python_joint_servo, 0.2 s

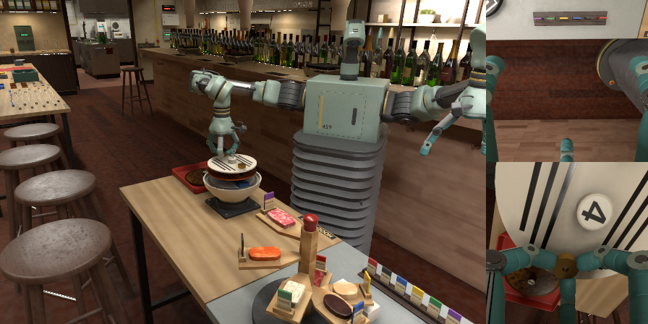R joints 116 75 -107 129 -116 112 -126, 348 -354 954, 0 1 -100, 81 -59 0, 22, tips 0 -20 132, 15 10 131, -15 10 130. L joints 126 44 -108 70 -119 135 -115, 527 363 1141, 0 0 -100, 0 -100 0, 142, tips 0 82 147, 71 -41 147, -71 -41 147. Torso joints 306. Base. Camera 1375 260 1411, -82 -43 -37, -46 89 0
right.servo_j([2.019, 1.303, -1.861, 2.257, -2.028, 1.953, -2.205])
right.gripper.move(0.022)
right.move_thumb(0.000, -0.020, 0.132)
right.move_index(0.015, 0.010, 0.131)
right.move_middle(-0.015, 0.010, 0.130)
left.servo_j([2.207, 0.772, -1.879, 1.229, -2.078, 2.360, -2.011])
left.gripper.move(0.142)
left.move_thumb(0.000, 0.082, 0.147)
left.move_index(0.071, -0.041, 0.147)
left.move_middle(-0.071, -0.041, 0.147)
torso.move(0.306)
base.move(0.000, 0.000, 0.000)

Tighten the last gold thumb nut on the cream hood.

right.servo_j([1.955, 1.304, -1.790, 2.259, -2.049, 1.985, -1.538])
right.gripper.move(0.007)
right.move_thumb(0.000, -0.013, 0.128)
right.move_index(0.008, 0.004, 0.125)
right.move_middle(-0.008, 0.004, 0.125)
left.servo_j([2.206, 0.772, -1.879, 1.228, -2.078, 2.359, -2.011])
